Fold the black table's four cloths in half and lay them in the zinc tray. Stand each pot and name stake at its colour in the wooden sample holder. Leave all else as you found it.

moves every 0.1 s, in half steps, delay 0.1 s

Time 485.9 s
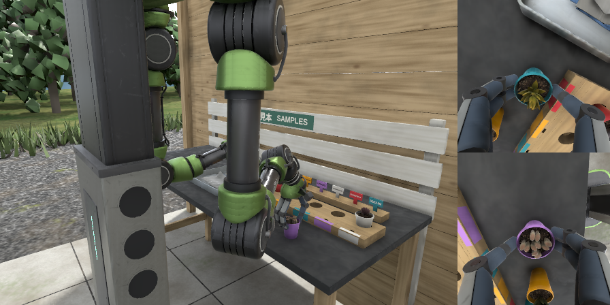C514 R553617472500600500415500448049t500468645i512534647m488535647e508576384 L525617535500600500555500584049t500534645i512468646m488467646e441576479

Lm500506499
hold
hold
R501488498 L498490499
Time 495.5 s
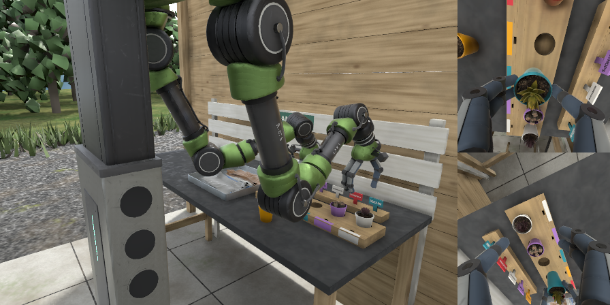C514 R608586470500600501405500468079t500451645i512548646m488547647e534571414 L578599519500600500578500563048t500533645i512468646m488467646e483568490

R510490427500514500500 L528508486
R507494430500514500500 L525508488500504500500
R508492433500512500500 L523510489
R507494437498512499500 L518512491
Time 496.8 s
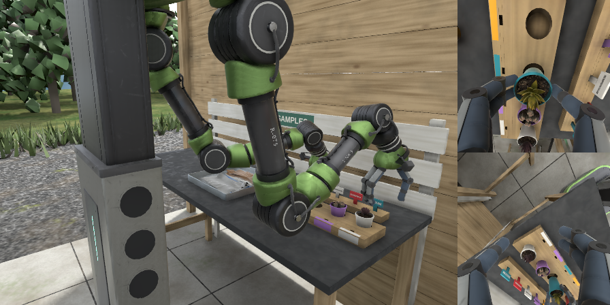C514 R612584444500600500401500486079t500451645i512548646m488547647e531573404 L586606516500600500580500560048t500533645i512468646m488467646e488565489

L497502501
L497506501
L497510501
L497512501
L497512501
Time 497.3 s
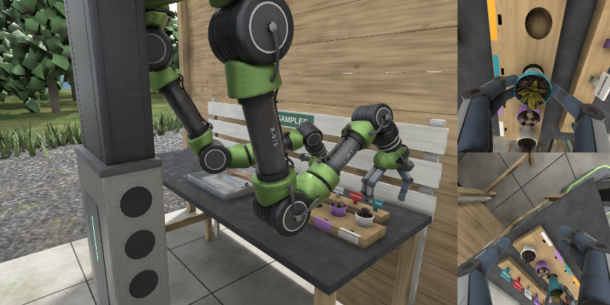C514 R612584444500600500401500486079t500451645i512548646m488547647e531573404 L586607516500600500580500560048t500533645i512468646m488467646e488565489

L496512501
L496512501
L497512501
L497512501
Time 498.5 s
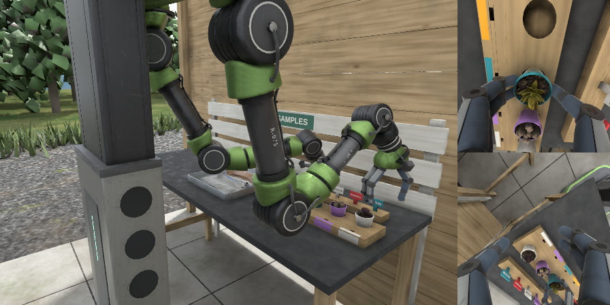C514 R612584444500600500401500486079t500451645i512548646m488547647e531573404 L586614516500600500580500560048t500533645i512468646m488467646e487566489

hold
L498502499
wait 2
Lt500497500i500503500m500503500
Lt500501500i500500501m500500501
Lt500502500i500498500m500498500
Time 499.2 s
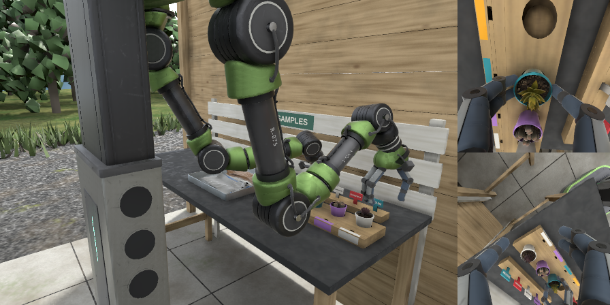C514 R612584444500600500401500486079t500451645i512548646m488547647e531573404 L586615516500600500580500560049t500533645i512468646m488467646e487566489

Lt500503500i500497500m500497500
Lt500504500i500496500m500496500
Lt500508500i500492500m500492500
Lt500515500i500485500m500486500
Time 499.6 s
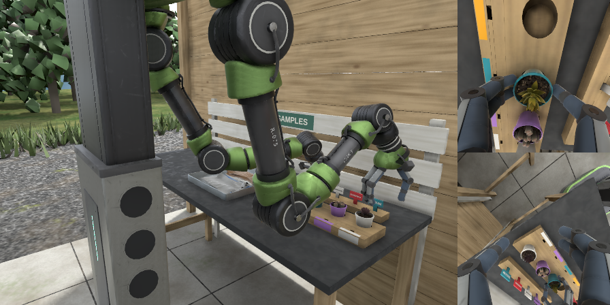C514 R612584444500600500401500486079t500451645i512548646m488547647e531573404 L586616516500600500580500560056t500537645i512464647m488464647e487566489

hold
hold
hold
hold
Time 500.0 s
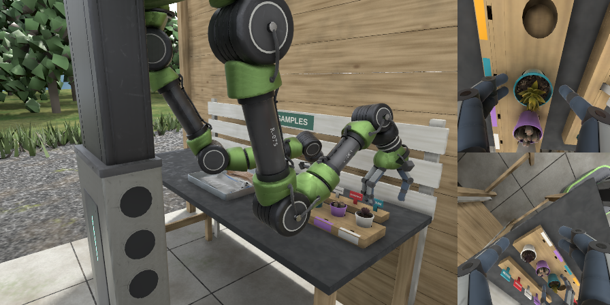C514 R612584444500600500401500486079t500451645i512548646m488547647e531573404 L586615516500600500580500560083t500551645i512451647m488451647e487566489

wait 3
L498482499
L498466499
L498452499
L496446499500502500500
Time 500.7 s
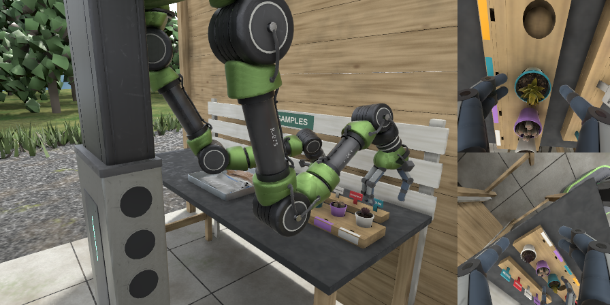C514 R612584444500600500401500486079t500451645i512548646m488547647e531573404 L586612516500600500580500560083t500551645i512450647m488451647e487566489

L494440498
L491436497
L482436496
L473438493
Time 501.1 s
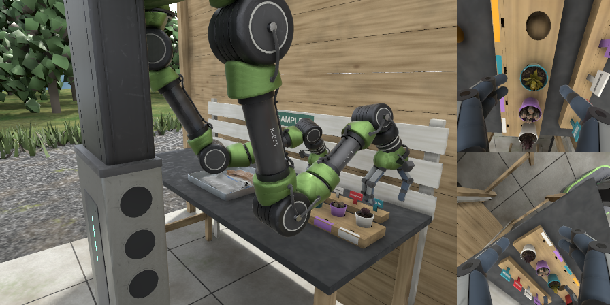C514 R612584444500600500401500486079t500451645i512548646m488547647e531573404 L585602516500600500580500560083t500551645i512450647m488451647e488565489

L460444488500498500500
L446452484
L434466482
L425480479499498502500
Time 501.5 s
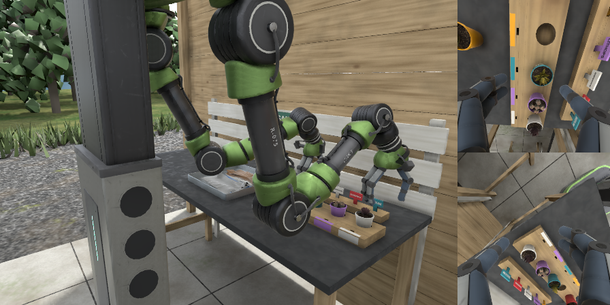C514 R612584444500600500401500486079t500451645i512548646m488547647e531573404 L579593514501600500580499560083t500551645i512450647m488451647e485567488

L421492477
L419496477500496500500
L419500477
L419500477
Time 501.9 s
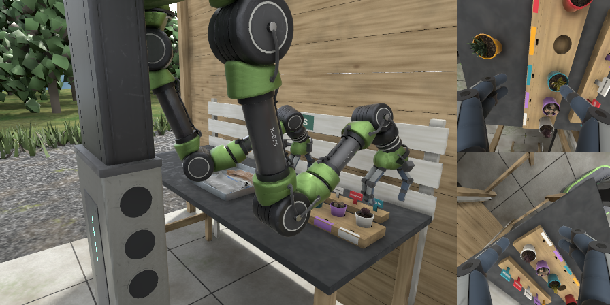C514 R612584444500600500401500486079t500451645i512548646m488547647e531573404 L566591510501600500579499562083t500551645i512450647m488451647e475571486

L421500477499498502500
L423500478
L425502479499498502500
L429506480
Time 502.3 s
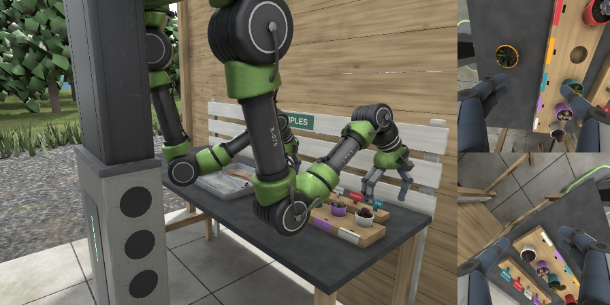C514 R612584444500600500401500486079t500451645i512548646m488547647e531573404 L552592506500600500578500562083t500551645i512450647m488451647e463574484

L431512479498498499500
L435518480
L443522482500498500500
L452526486
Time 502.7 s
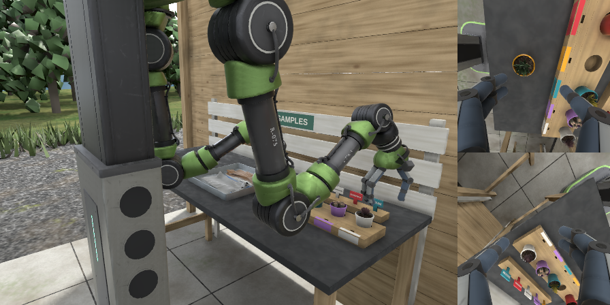C514 R612584444500600500401500486079t500451645i512548646m488547647e531573404 L541594503501600500578500563083t500551645i512450647m488451647e451576482

L466534488
L477538492
L489528496
hold
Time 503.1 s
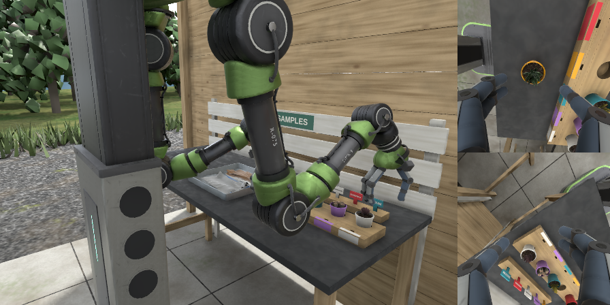C514 R612584444500600500401500486079t500451645i512548646m488547647e531573404 L536600501500600500577500564083t500551645i512450647m488451647e443576481

L498504499
hold
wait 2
L498506499
L500516500500498500500
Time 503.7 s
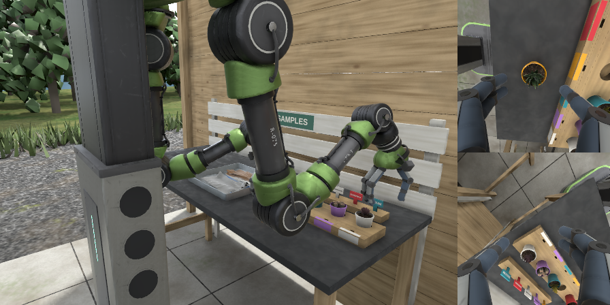C514 R612584444500600500401500486079t500451645i512548646m488547647e531573404 L535601501500600500577500564083t500551645i512450647m488451647e441576481

L499524502
L499530502
L499532502
L498536499
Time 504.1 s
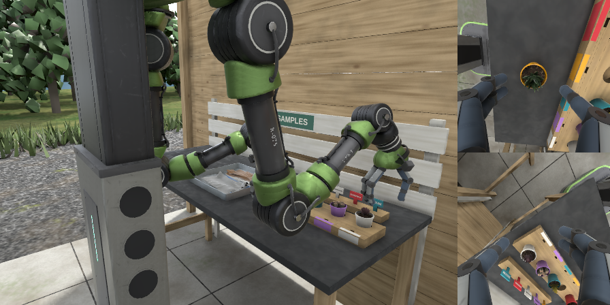C514 R612584444500600500401500486079t500451645i512548646m488547647e531573404 L536604501500600500577500564083t500551645i512450647m488451647e441576481

L498536499
L498536499
L498534499500500500500
L498532499
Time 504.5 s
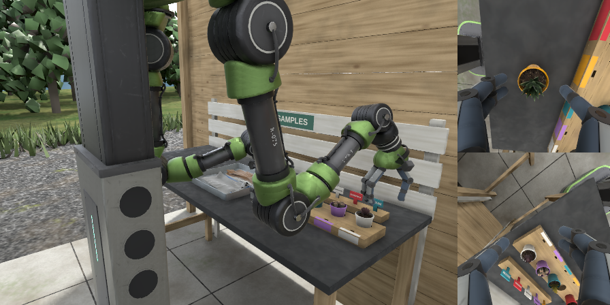C514 R612584444500600500401500486079t500451645i512548646m488547647e531573404 L536611501500600500577500564083t500551645i512450647m488451647e439576480

L498530499
L498526499
L498516499
hold
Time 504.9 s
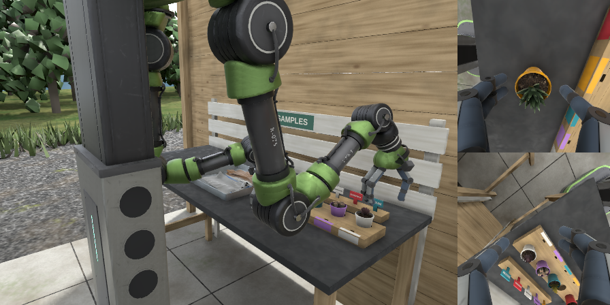C514 R612584444500600500401500486079t500451645i512548646m488547647e531573404 L536616501500600500577500564083t500551645i512450647m488451647e438576480

L498502499
hold
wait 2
Lt500495500i500505500m500505500
hold
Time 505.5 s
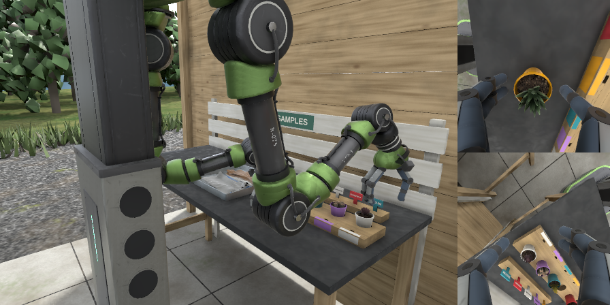C514 R612584444500600500401500486079t500451645i512548646m488547647e531573404 L536617501500600500577500564083t500551645i512450647m488451647e438576480

Lt500495500i500505500m500505500
Lt500495500i500505500m500505500
Lt500495500i500505500m500505500
Lt500495500i500505500m500505500
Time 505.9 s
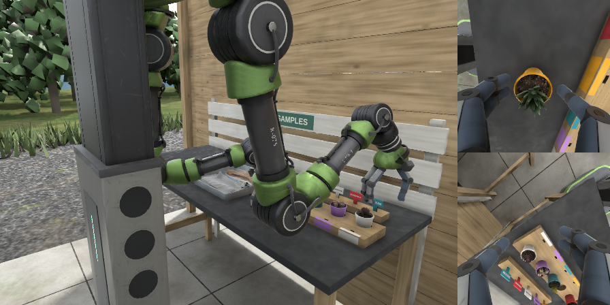C514 R612584444500600500401500486079t500451645i512548646m488547647e531573404 L536617501500600500577500564072t500545645i512456647m488456647e438576480

Lt500495500i500505500m500505500
Lt500495500i500505500m500505500
Lt500495500i500505500m500505500
Lt500495500i500505500m500505500
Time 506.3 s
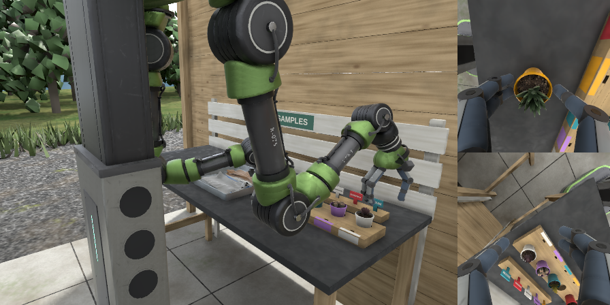C514 R612584444500600500401500486079t500451645i512548646m488547647e531573404 L536617501500600500577500564060t500539645i512462647m488462647e438576480

Lt500495500i500505500m500505500
Lt500495500i500505500m500505500
Lt500495500i500505500m500505500
Lt500499500i500501500m500501500
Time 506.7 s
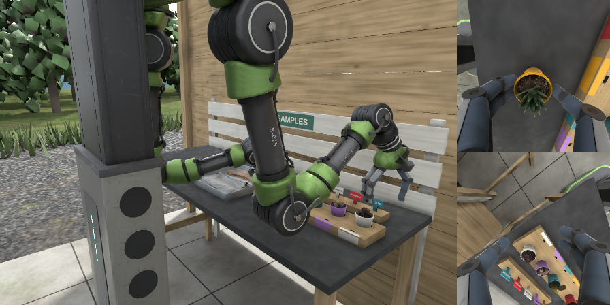C514 R612584444500600500401500486079t500451645i512548646m488547647e531573404 L536617501500600500577500564050t500534645i512467647m488467647e438576480

Lt500496499i500502499m500503499
Lt500493499i500505499m500505499
hold
Lt500493499m500506499
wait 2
L498486499
L498472499
L498460499
L500456500
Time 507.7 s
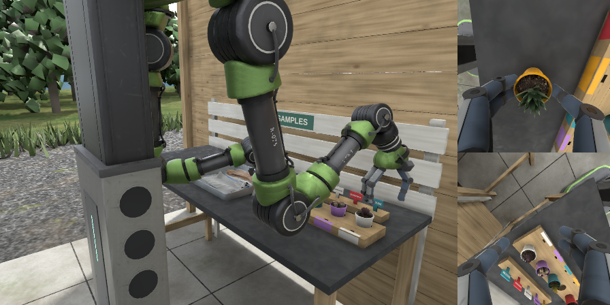C514 R612584444500600500401500486079t500451645i512548646m488547647e531573404 L536616501500600500577500564048t500533645i512467646m488467647e438576480

L505454504
L511452510
L516452516
L520454522
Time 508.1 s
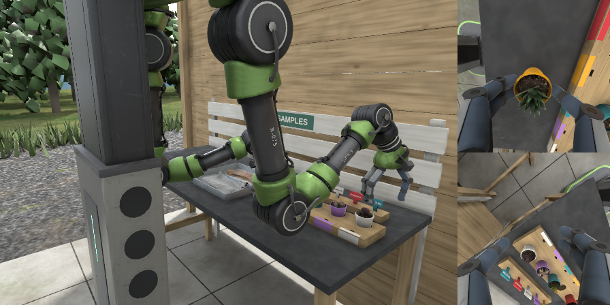C514 R612584444500600500401500486079t500451645i512548646m488547647e531573404 L537608502500600500577500564048t500533645i512467646m488467647e441576481

L528460529
L535470535
L540476539
L543480542
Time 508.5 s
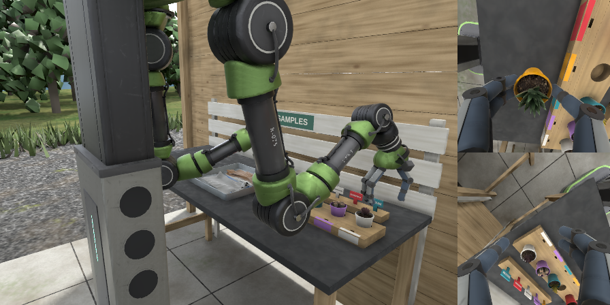C514 R612584444500600500401500486079t500451645i512548646m488547647e531573404 L541601506500600500577500564048t500533645i512467646m488467647e448576482

L542482544
L544484545
L544488545
L545492547
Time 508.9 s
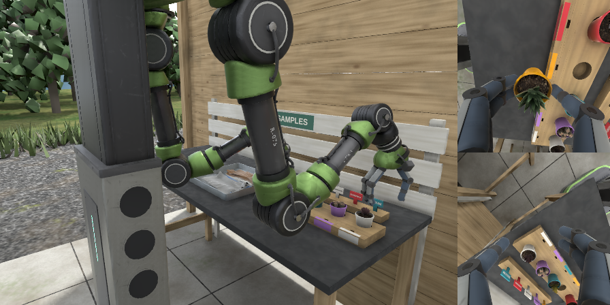C514 R612584444500600500401500486079t500451645i512548646m488547647e531573404 L549599514500600500577500564048t500533645i512467646m488467647e457575484

L546496545
L544498545
L544498545
L542498544
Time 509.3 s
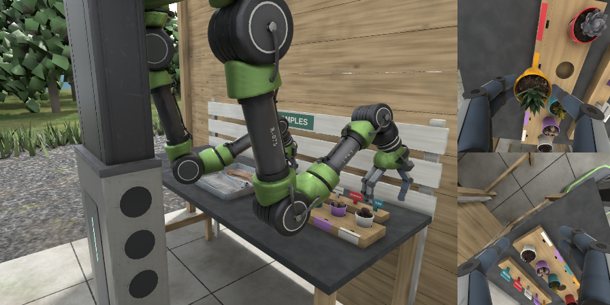C514 R612584444500600500401500486079t500451645i512548646m488547647e531573404 L557598522500600500577501564048t500533645i512467646m488467647e466573487

L540500543
L540504539
L536510538
L533516533
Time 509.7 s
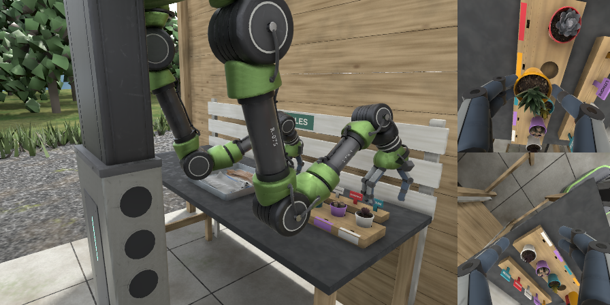C514 R612584444500600500401500486079t500451645i512548646m488547647e531573404 L564598529500600500577500564048t500533645i512467646m488467647e474571491

L529520531
L525522525
L517526518
L508528509
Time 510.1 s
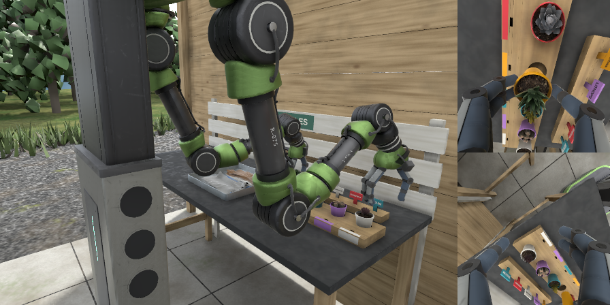C514 R612584444500600500401500486079t500451645i512548646m488547647e531573404 L570602535500600500577500564048t500533645i512467646m488467647e479569494

L501522503
hold
hold
hold
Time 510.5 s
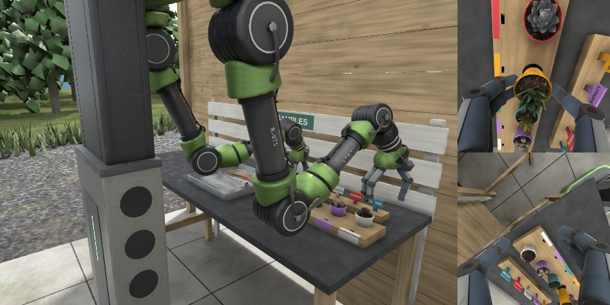C514 R612584444500600500401500486079t500451645i512548646m488547647e531573404 L571606536500600500577500564048t500533645i512467646m488467647e479569494

hold
L496502499
L496508499
L496512499
L498512499
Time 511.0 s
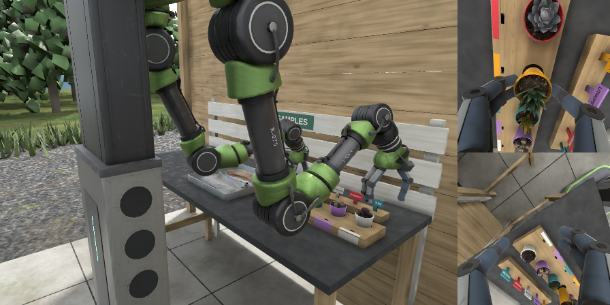C514 R612584444500600500401500486079t500451645i512548646m488547647e531573404 L571607536500600500577500564048t500533645i512467646m488467647e479569494

L498512499
L498512499
L498512499
L498512499
